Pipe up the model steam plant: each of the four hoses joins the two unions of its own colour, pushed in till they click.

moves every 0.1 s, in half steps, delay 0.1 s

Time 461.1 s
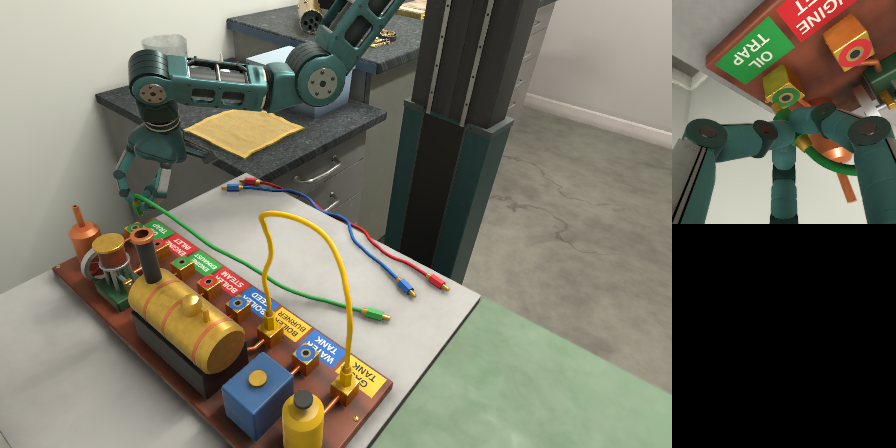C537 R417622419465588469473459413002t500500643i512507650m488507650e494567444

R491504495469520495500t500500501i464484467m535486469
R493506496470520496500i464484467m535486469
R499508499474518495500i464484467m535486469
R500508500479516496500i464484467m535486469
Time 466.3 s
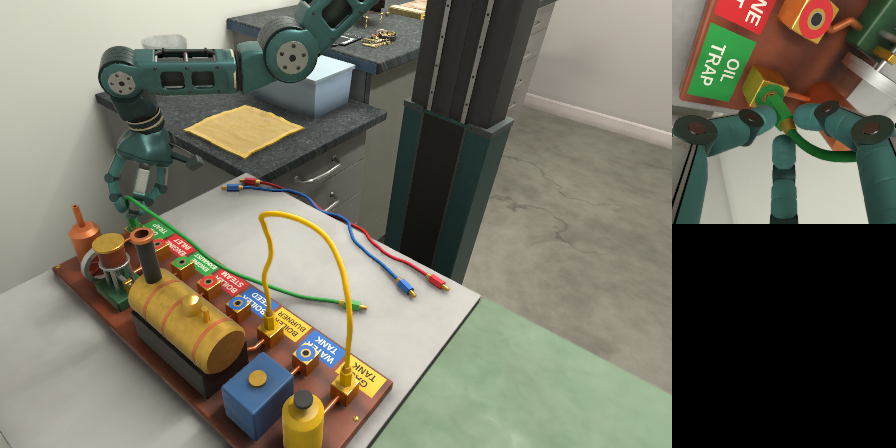C537 R414624417471589464444454431014t500486652i514508652m486508652e484558444

Rt500505500i496498500m504498500
Rt500499500i496498500m504497500
Rt500505498i494497497m506497497
Rt500517490i479488486m521488486
Rt500528483i468481473m532481473
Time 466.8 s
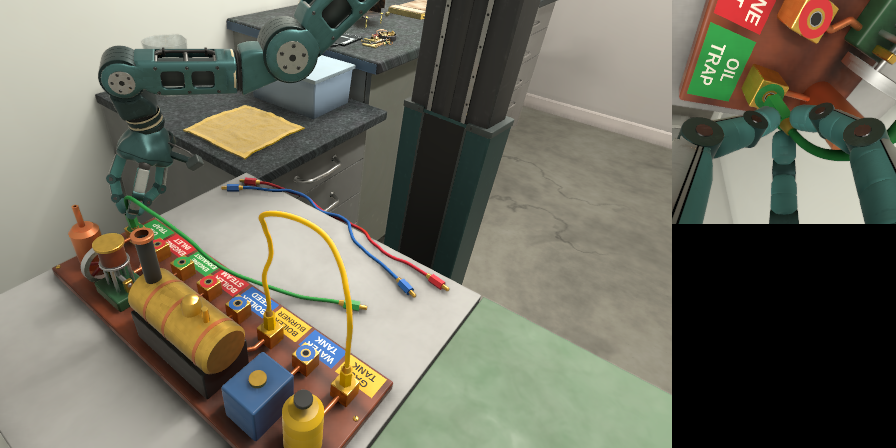C537 R414624417471589464444454431008t500489652i512507653m489506653e484558444

Rt500530479i464479467m536479467
Ri465480468m534480468
Rt500524482
Rt500523483
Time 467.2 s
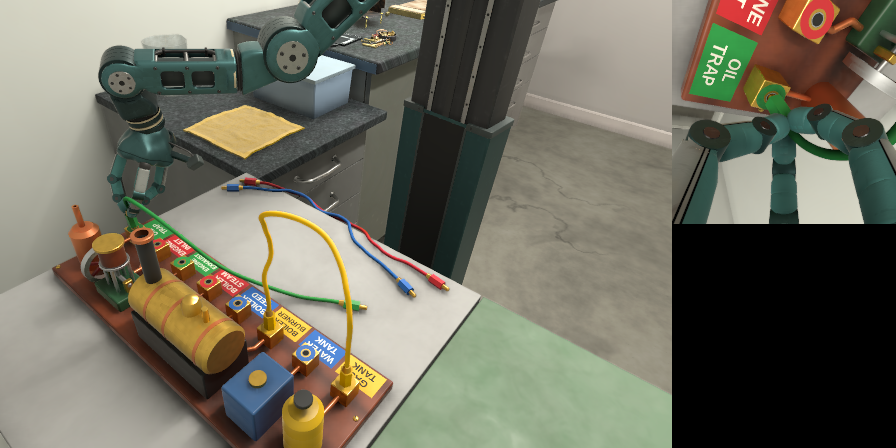C537 R414623417472589465444455431001t500496649i510506652m491505652e484558444

hold
hold
hold
hold
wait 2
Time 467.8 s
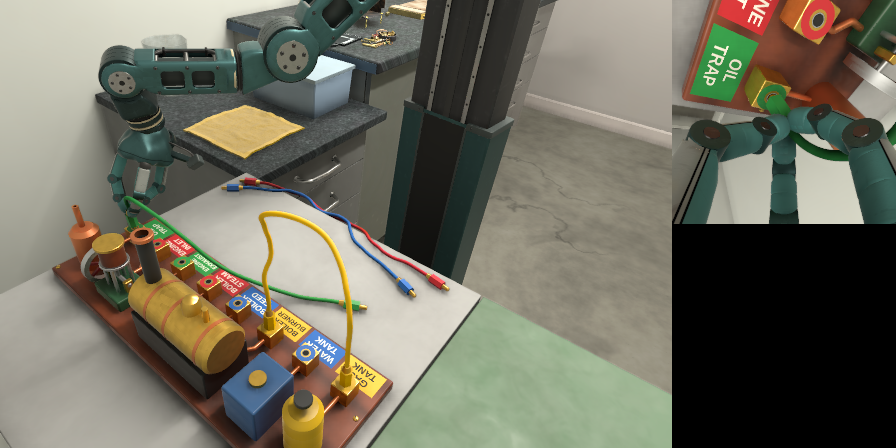C537 R414623417472589465444455431001t500496649i510506652m491505652e483558444

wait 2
R499506499500500500500
R500510500
R503518500501500499500
R503524500
R503532500501500496500
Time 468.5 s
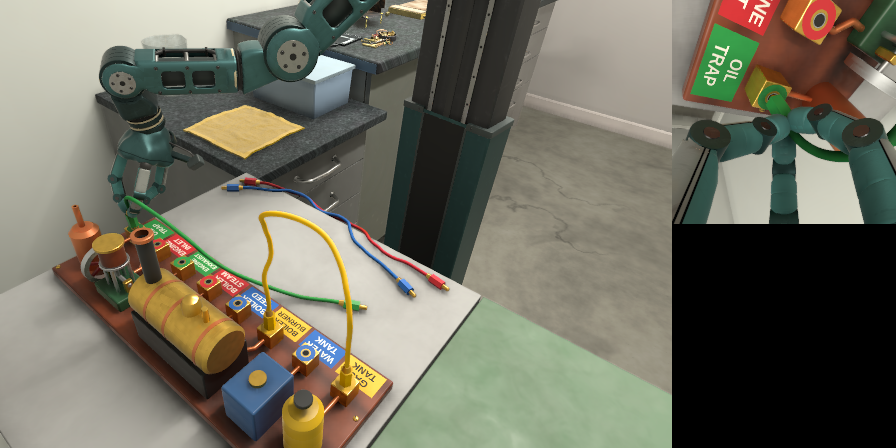C537 R414624417471589465444455431001t500496649i510506652m491505652e483557444

R503538500503500494500
R503540500
R501538499503500494500
hold
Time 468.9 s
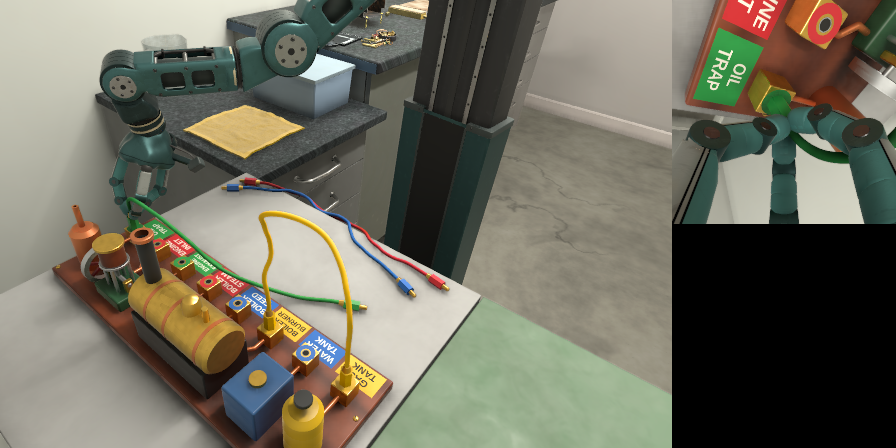C537 R414625418472589465444455430001t500496649i510506652m491505652e481555443

R501536499501500496500
R500526497501500499500
R500514497501500499500
R499506499500500500500
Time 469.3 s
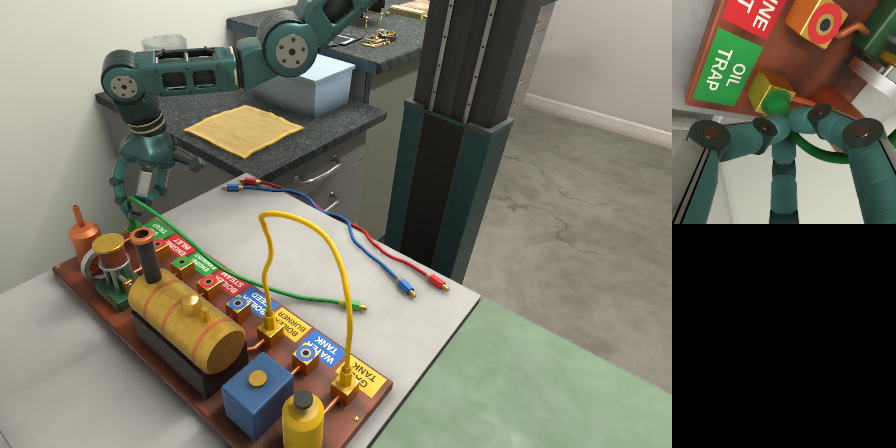C537 R414625418472589465444455430001t500496649i510506652m491505652e483557444

R499500499
hold
hold
R499498499
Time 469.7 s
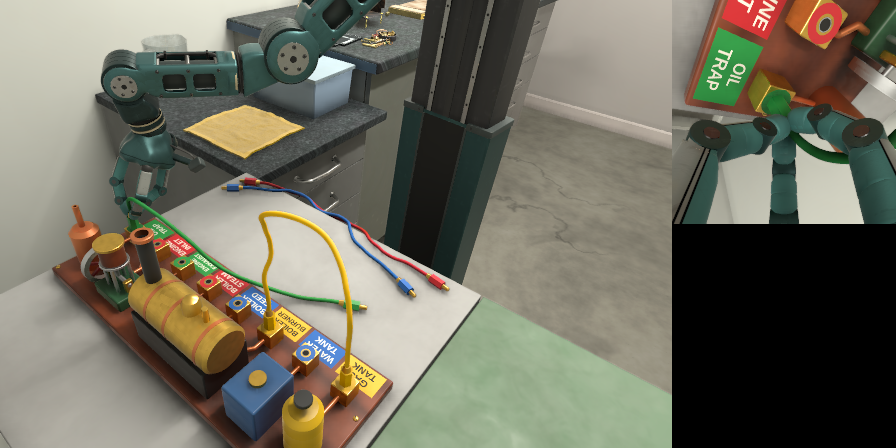C537 R414625418472589465444455430001t500496649i510506652m491505652e484558444

R500496500499502501500t500515489i472484477m527484477
R506492508493506502500t500498498i491495492m509495492
R514488517487512502500t500484503i506504500m493504500
R527482529482520502500t500480505i509505501m490506501
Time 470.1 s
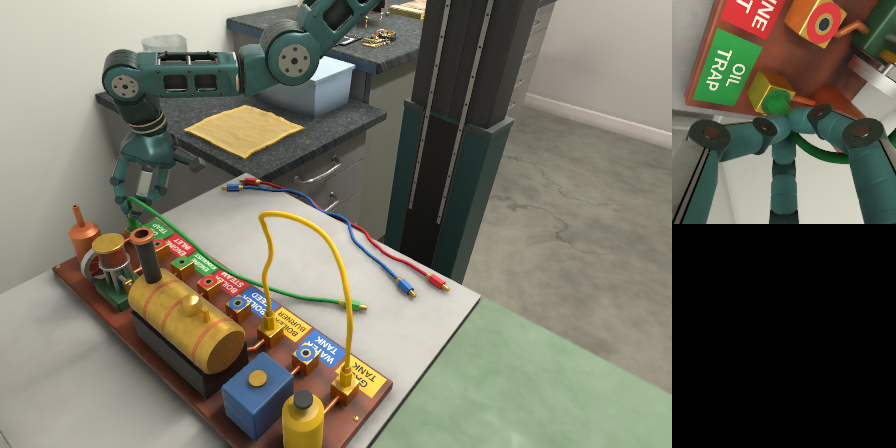C537 R415625418470588463442453433002t500496647i511506652m490506651e487561446

R542482537477526503500i510506501m488507502
R549490533476530502500t500494501i506503501m493504501
R551500522475530500500t500499500m498501500
R558510509477530498500
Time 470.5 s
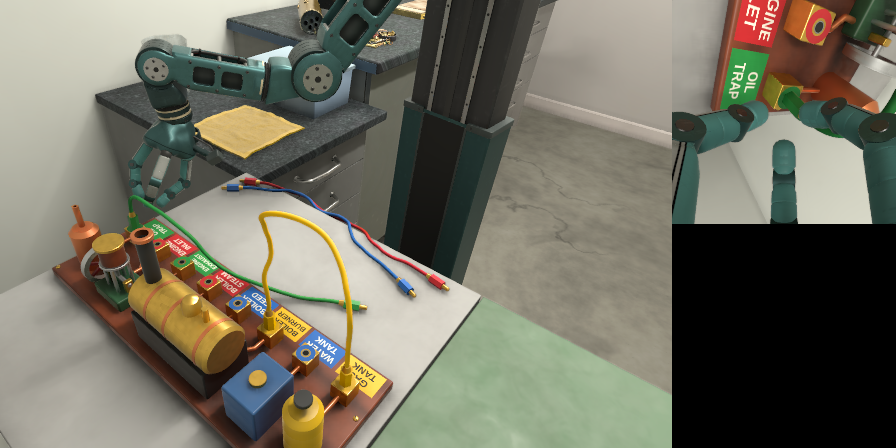C537 R423621425461581456432442454029t500477652i520512652m480512652e500572454

R566518497480530495500
R579524484483530492500i499500500
R591526474486530489500
R597524466487526485500
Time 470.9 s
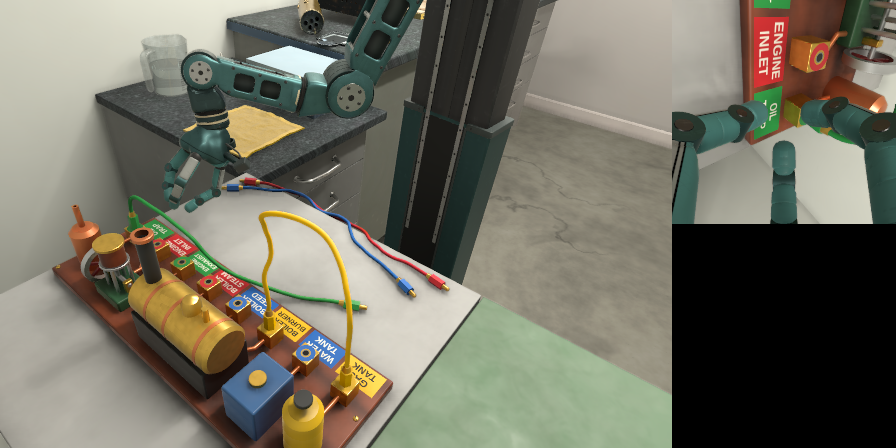C537 R438625423454577455422441479029t500477653i520511652m480511652e518580457

R598520459488524483500
R595514456491522480500
R595508453491520478500
R594504452491520475500
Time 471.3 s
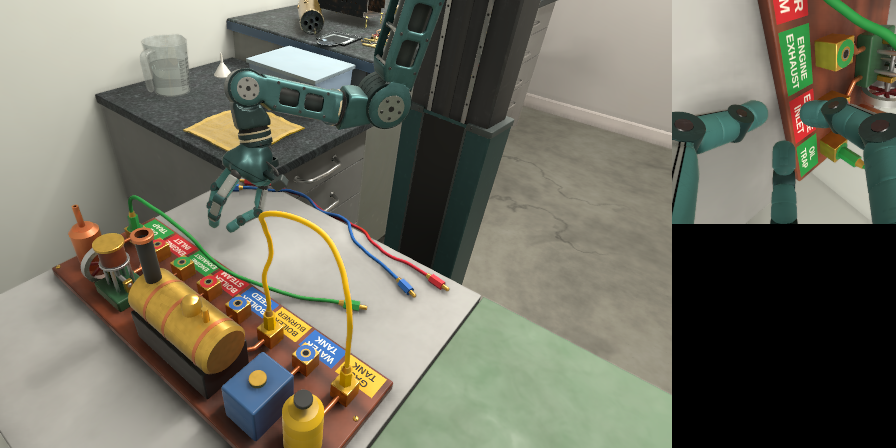C537 R459629414456579458413451498029t500477653i519511652m480511652e533583458

R592500453492520473500
R585498452494520469500
R580500449494518466500
R573500451498514465500
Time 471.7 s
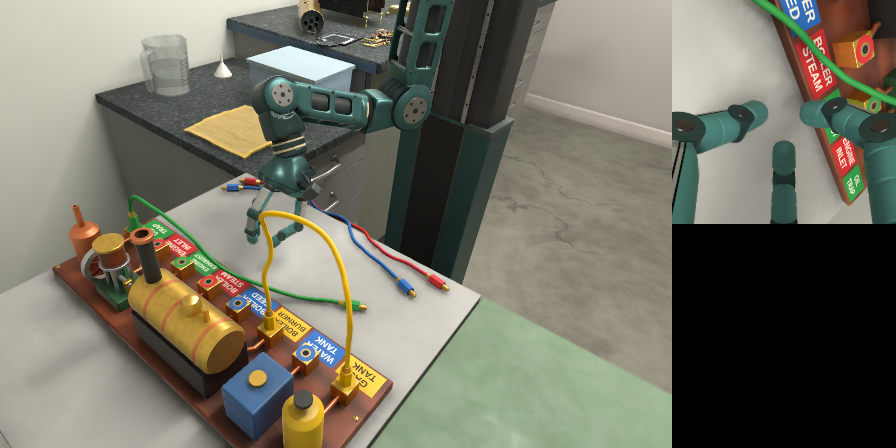C537 R478629404467585459406470514029t500477653i519511652m480511652e539584459

R568502452499512463500
R561502454499510463500
R557500458499508463500
R554498464501508462500
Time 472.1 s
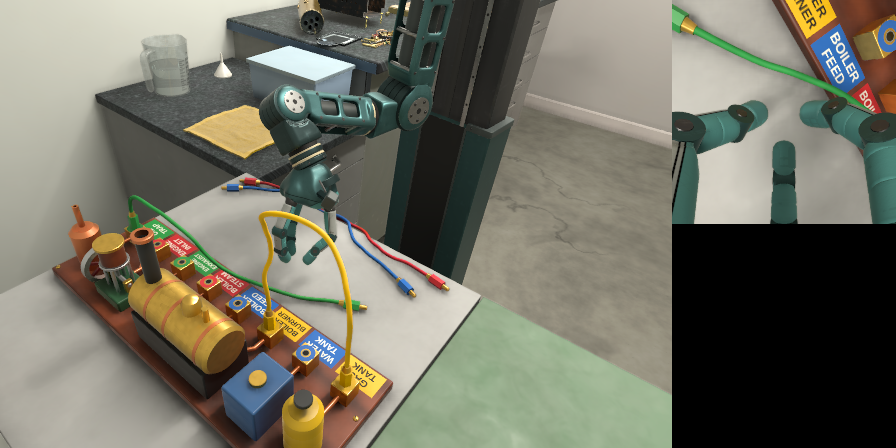C537 R493629394486591461403495522029t500477653i519511652m480511652e537584457

R552498466501506462500
R545498471502504463500
R541498475504504462500
R532502478504504462500
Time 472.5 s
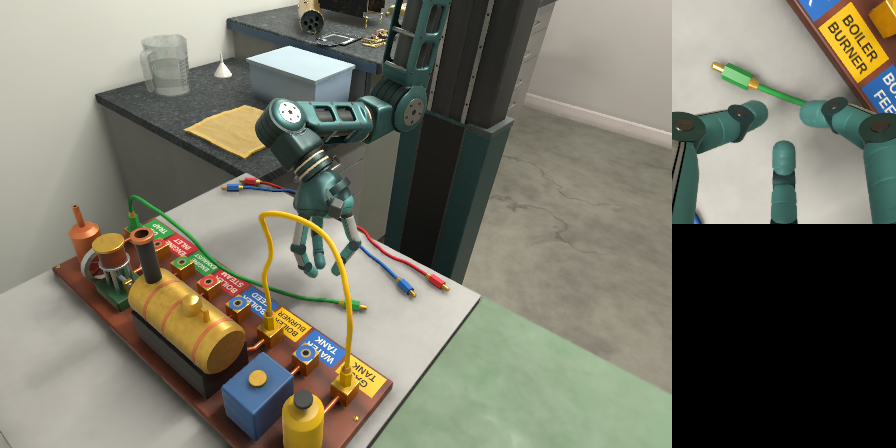C537 R505629387510592463406521527029t500477653i519511652m480511652e533583454

R527506481504502462500
R518510484505500463500
R510516484505500463500
R503522486505498463500
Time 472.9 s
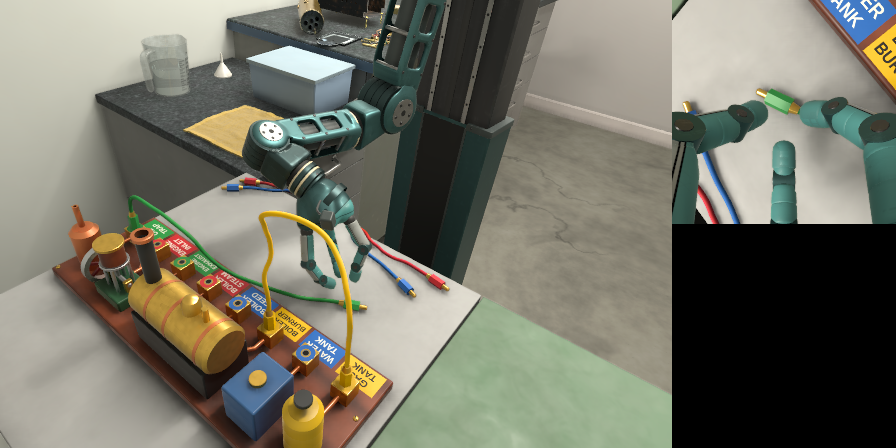C537 R511630383535587466416545529029t500477653i519511652m480511652e526581448

R497526489505498463500
R494524494505498469500
R497520497504498473500
R501514501502500480500
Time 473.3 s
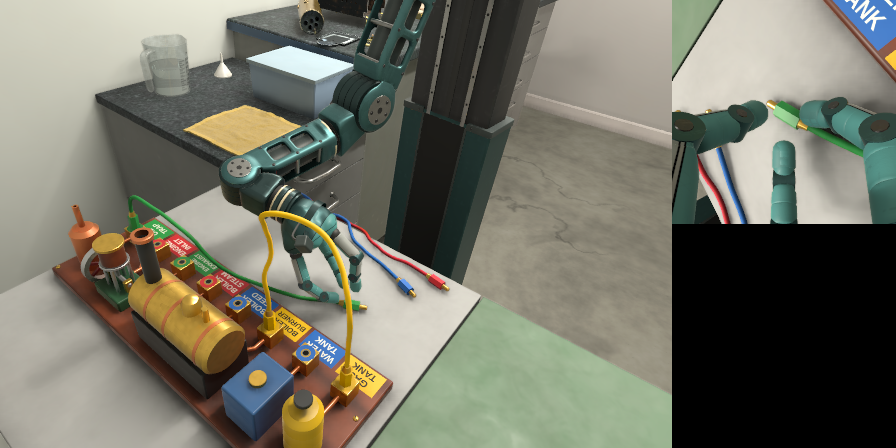C537 R511635381556577470429564530029t500477653i519511652m480511652e513576440

R501506501501500487500
R501502501501500493500
hold
hold
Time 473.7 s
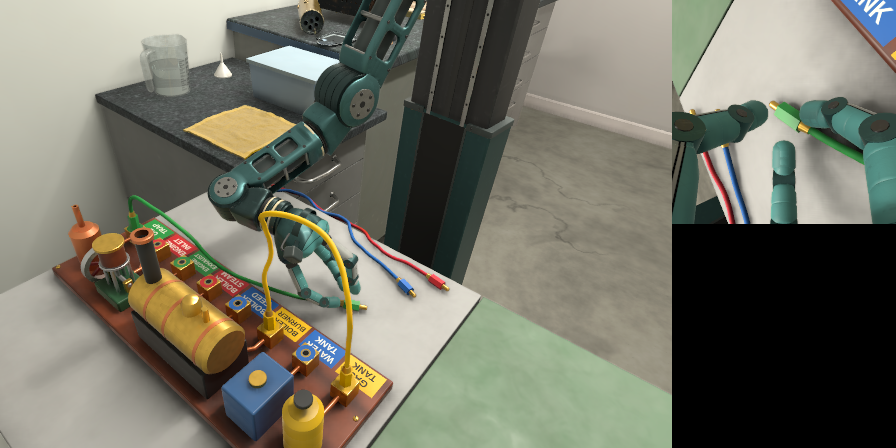C537 R511636382563572471435570530029t500477653i519511652m480511652e509573437

hold
R507504498
R514506497
R515512495
R513516496
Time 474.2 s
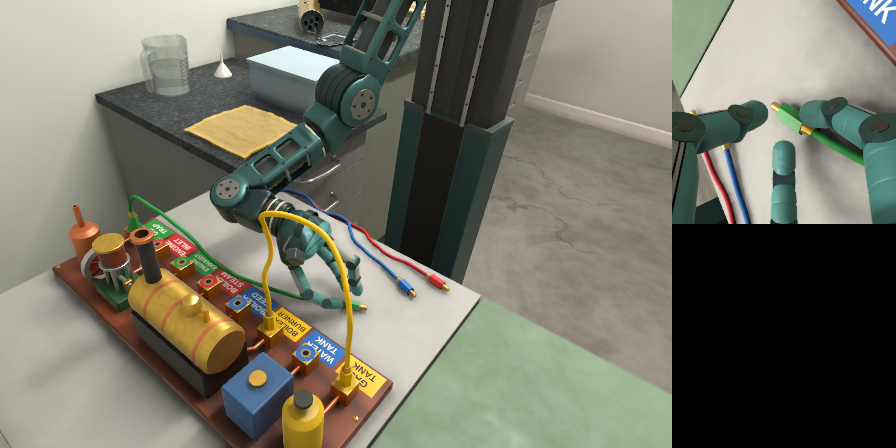C537 R513637381563572471435570531029t500477653i519511652m480511652e511574437

R508518497
R504516499
R500512500
R499508501
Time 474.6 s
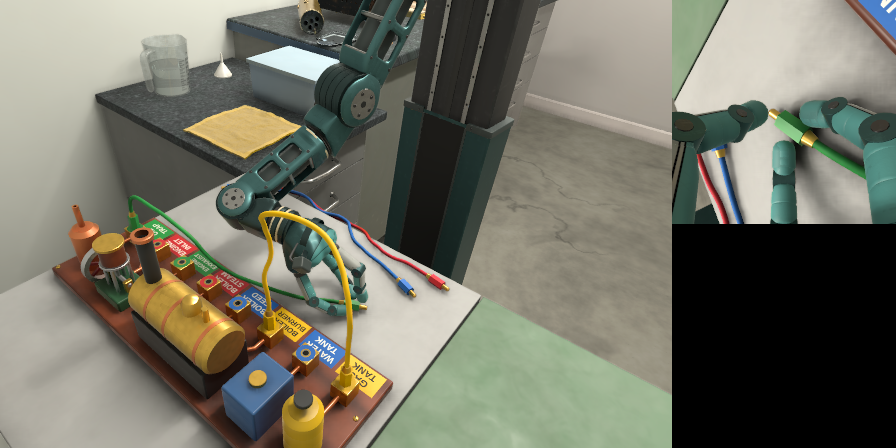C537 R514641381563572471435570531029t500477653i519511652m480511652e509573435

hold
R500502500
hold
Ri501501501m499500501
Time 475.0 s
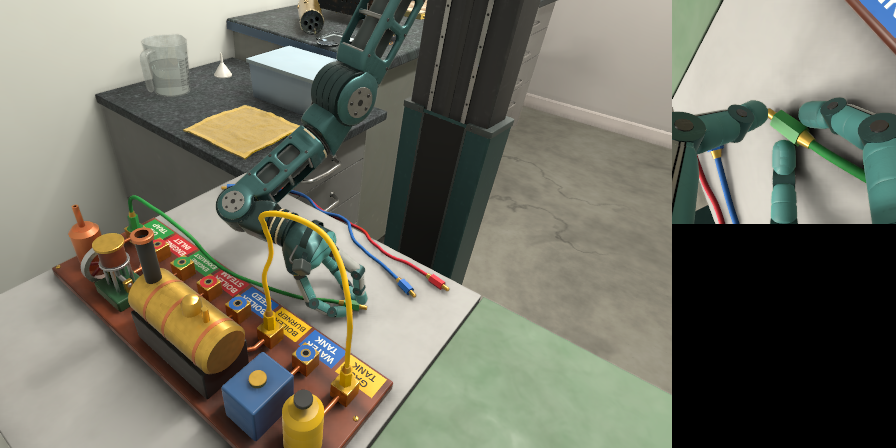C537 R514641381563572471435570530027t500477653i519511652m481511652e508572435

Rt500503500i499499501m501499501
Rt500505500i497498501m503498501
R501504499t500505500i496498500m504498500
Rt500504499i495497498m505497498
Rt500510495i486492493m513492493
Rt500515492i479488487m521488487
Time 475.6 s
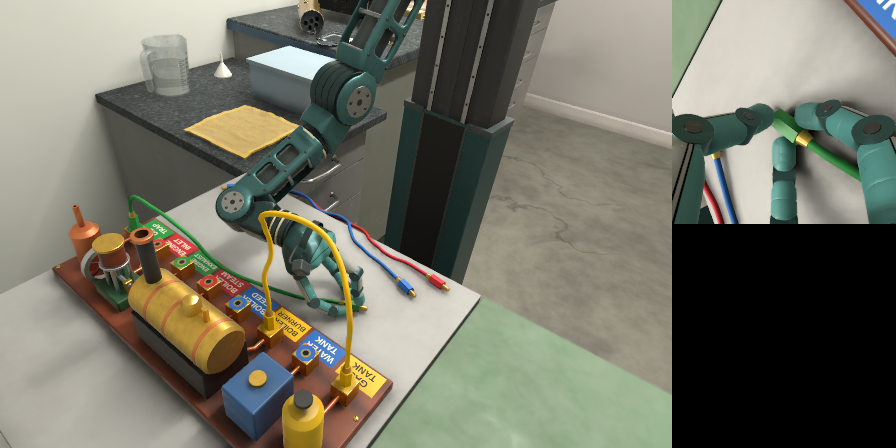C537 R514641381563572471435570530018t500484652i515509652m484509652e508572435

R500502500t500511494i482490489m518490489
Rt500503498i484491490m516491490
Rt500494503i491495495m510494495
Rt500497501i487492492m514492492
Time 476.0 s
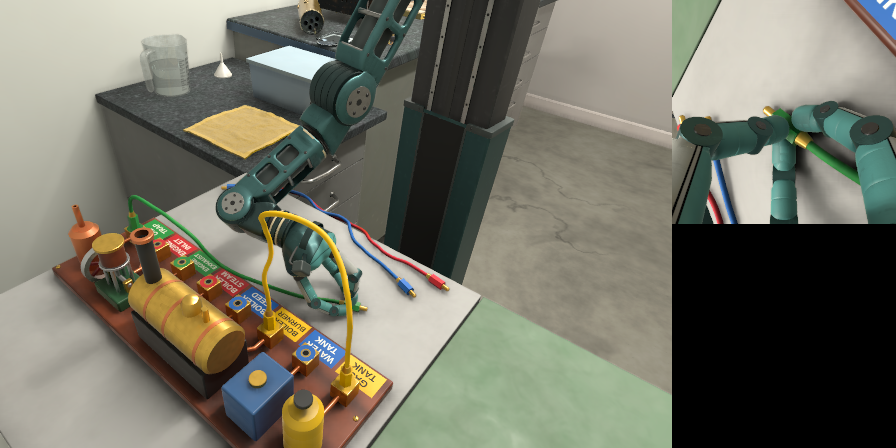C537 R514641381563572471435570530009t500494646i514508651m485508651e508572434

Rt500508495i476486483m524486483
R500502500t500518488i467481472m533481472
Ri467481472m533481472
Rt500511493
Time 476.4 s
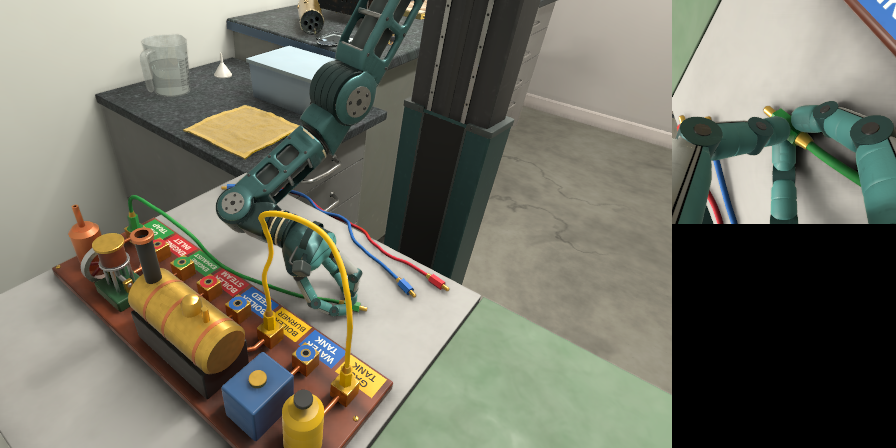C537 R514641381563572471435570530004t500498644i512507650m487508650e508572434

Rt500507496i470483476m531482475
Rt500502499i474485480m527485479
Rt500501500i474486481m527485480
R500502500i474486481
R500496500i474486481
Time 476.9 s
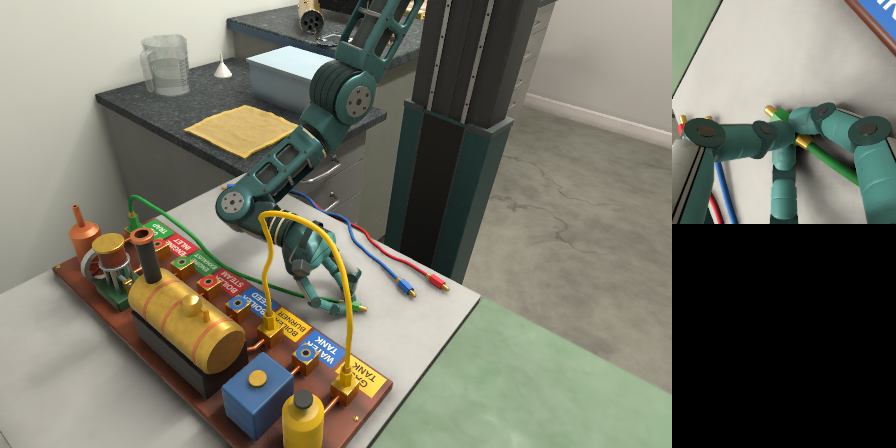C537 R514641381563572471435570530003t500499643i512507650m487507650e508572435

R501492501i474486480m527485479
R501484499i474486480m528485479
R500476500i474486480m528485479
R500476500t500501500i473486480m528485479
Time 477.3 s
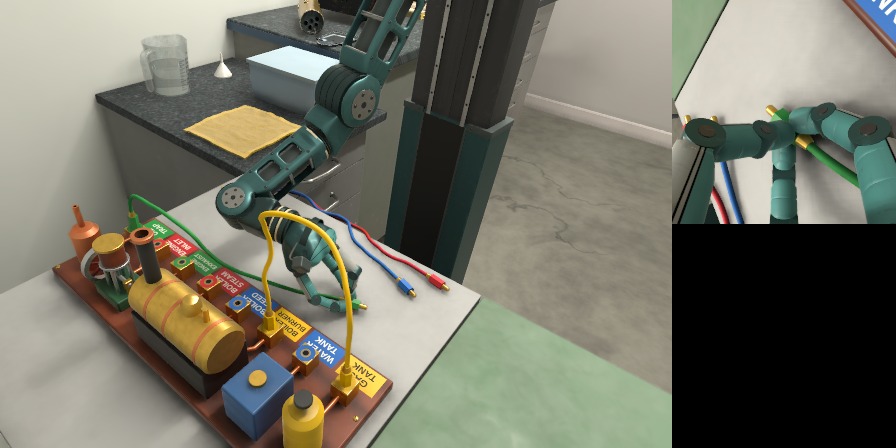C537 R514638381563572471435569531002t500500643i512507650m487507650e511574437

R500478500i473487480m528486479
R501486501i473487480m528486479
Ri473487480m528486479
Ri473487480m528486479
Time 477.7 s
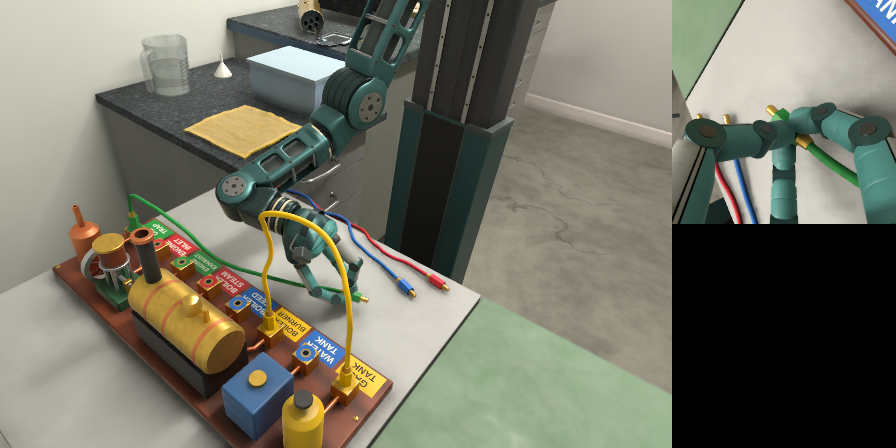C537 R514635381563572471435569531002t500500643i512507650m487507650e513575439

Ri473487480m528486479
Ri473487480m528486479
Ri473487480m528486479
R499496499502500507500i472488479m528486478
R499490499503502517500t500500501i472488479m529486478
R494482503506504525500i472488479m529486478
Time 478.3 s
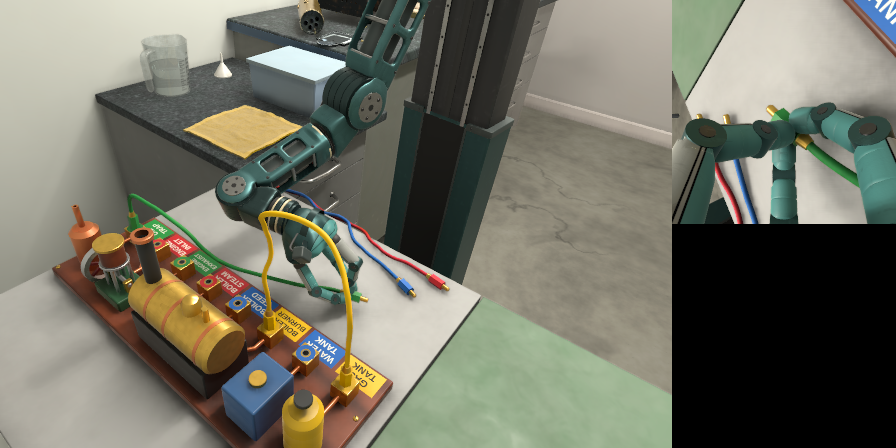C537 R514635380560574471433567531002t500500643i512507650m487507650e516577440

R486472506508504532500i472488479m529487478
R468474508508506538500t500501499i471488478m530486477
R451482508508506538500i470487477m530486476
R437490511509506537500t500502498i470487476m531486475
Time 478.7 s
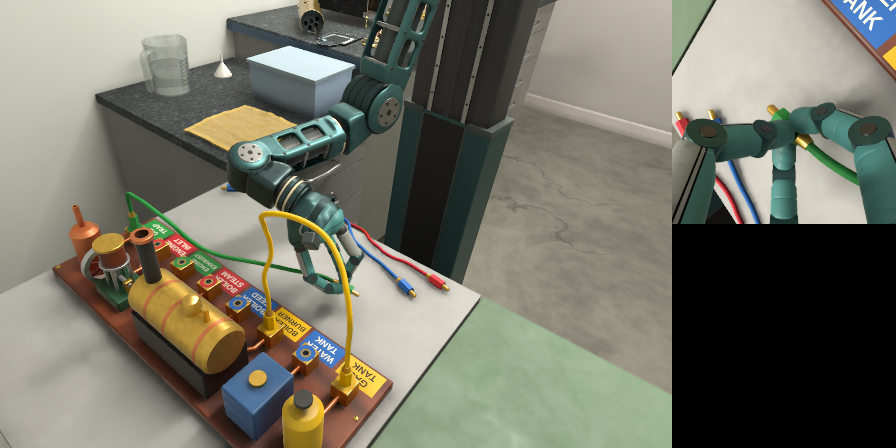C537 R509630382539588474420547537002t500500643i512507650m488507650e523580445

R430494515509504537500i469486475m532485474
R424496518511504538500t500503498i468486474m533485473
R423496520511504538500t500504498i467486473m533484472
R417492520511504538500i467485472m534484471
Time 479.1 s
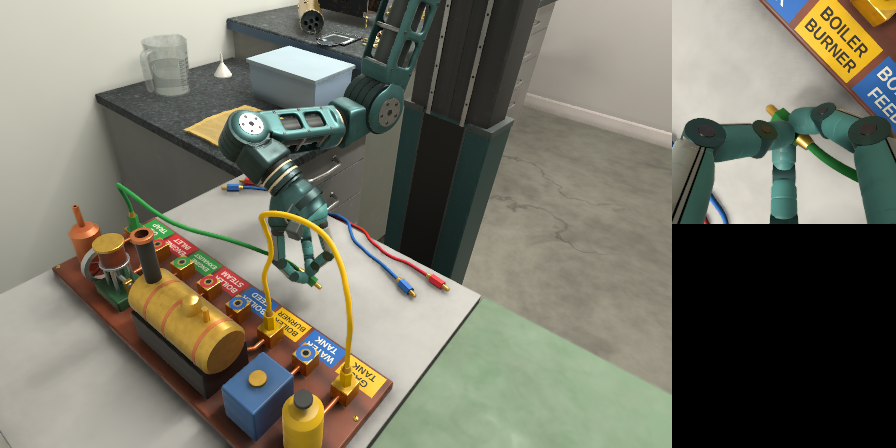C537 R492629385513597479412521542002t500500643i511507650m488507650e522580445

R414490520511502538500i466485472m535484471
R413488516513500538500i466485472m535484470
R411486514515500536500i466485472m535484470
R412484510516500535500i466485471m535484470
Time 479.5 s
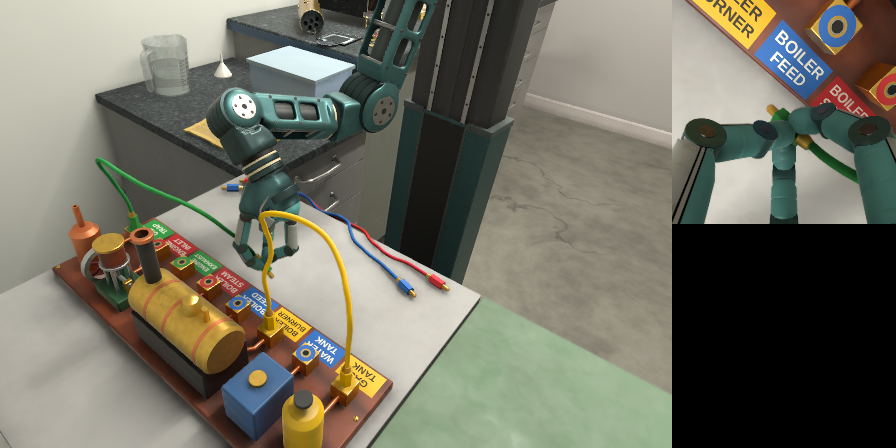C537 R473627390486598488411492544002t500500643i511507650m488507650e518578443

R415482507518500536500i466485471m535484470
R422482503518500536500i466485471m535484469
R426482501518500536500i466485471m535484469
R435488501519500535500i466485471m535484469
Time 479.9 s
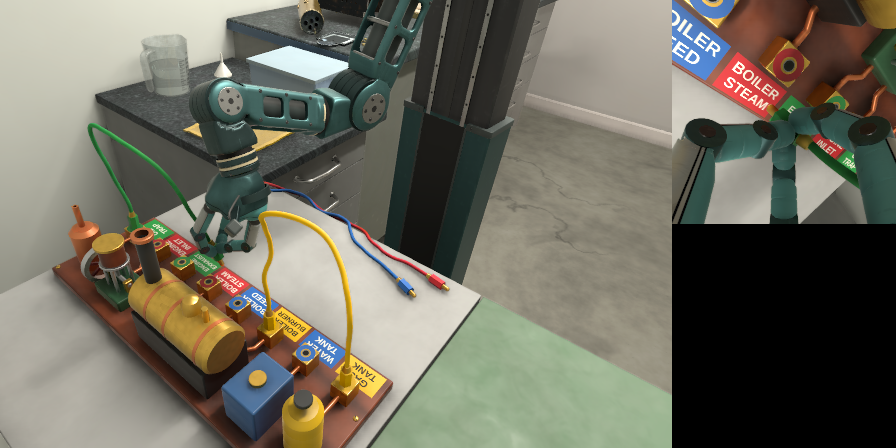C537 R455623391461592500416464541002t500500643i511507650m488507650e514576438

R446494501519500535500t500503499i466485471m535484469
R466502501516498532500i466485471m535484469
R483508500513498527500i466486471m536484469
R494508500510500521500i465486471m536484469
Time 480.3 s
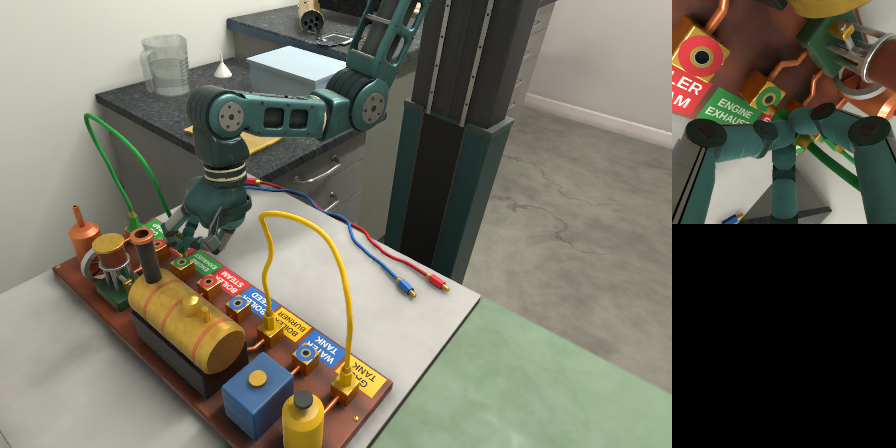C537 R444622392440579511427441535002t500500643i511507650m488507650e515575436

R500506500507500515500i465486471m536484469
Rt500502499i465486470m536484468
Ri465486470m536484468
R500500500500500500500i465486470m536484468
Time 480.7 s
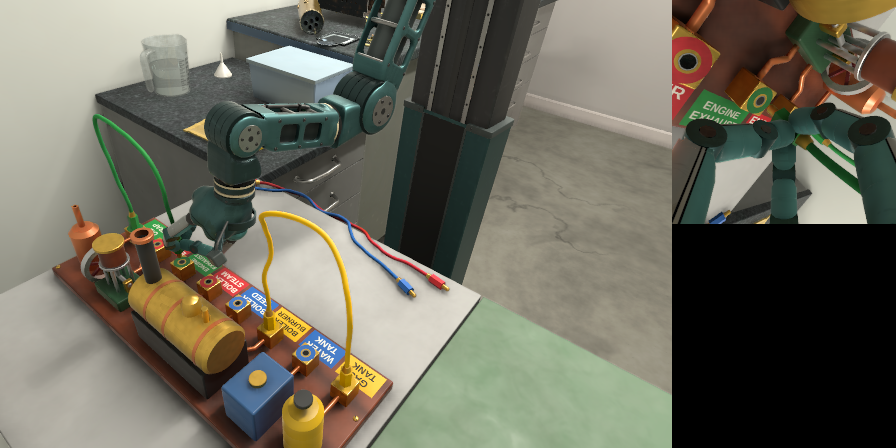C537 R444623392433573514433433532002t500500643i511507650m488507650e517576436

Ri465486470m536484468
R500500500i465486470m536484468
Ri465486470m536484468
R500504500t500501500i465486470m536484468
R500510500501500499500i465486470m536484468
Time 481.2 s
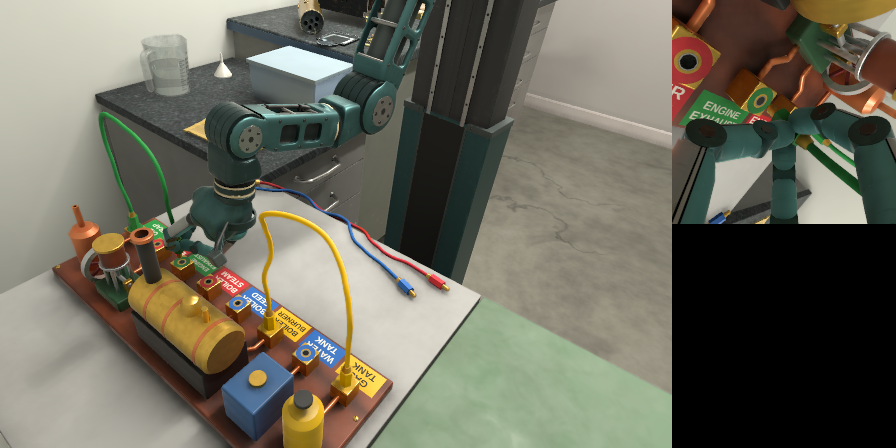C537 R444623392433573514433433532002t500500643i511507650m488507650e517576436

R500512500i465486470m537484467
R500508500i465486470m537484467
R503510500i465486470m537484467
R503512500i465486470m537484467
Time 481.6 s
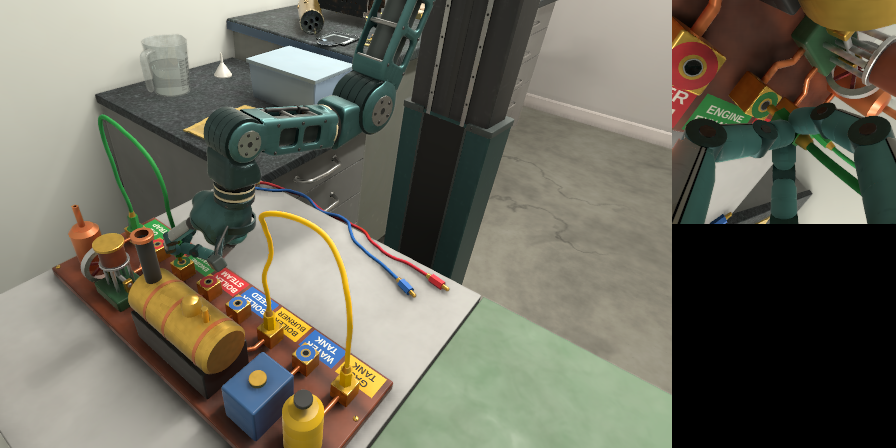C537 R444626392434573514433433531002t500500643i511507650m488507650e517576436

R500512500501500499500i464486470m537484467
R500514500i464486470m537484467
R500514500t500500501i464486470m537484467
R501512501i464486469m537484466
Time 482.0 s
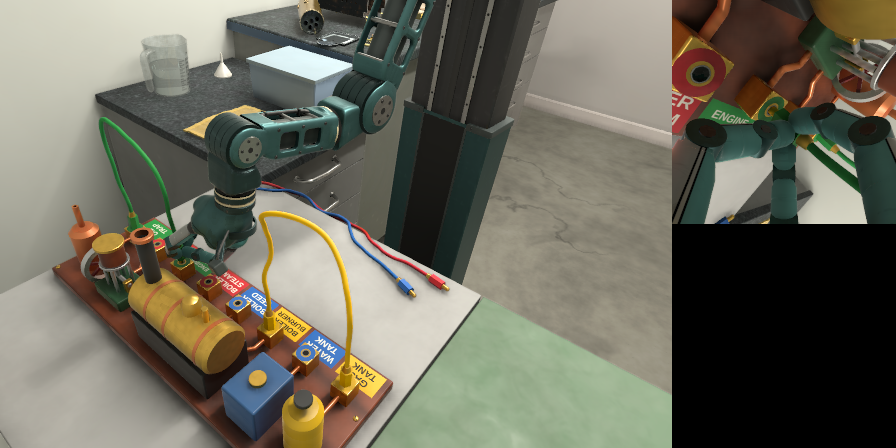C537 R444628392434573515433433531002t500500643i511507650m488507650e517576435

R500508500i464486469m537484466
Ri464486469m537484466
Ri464486469m537484466
Ri464486469m537484466
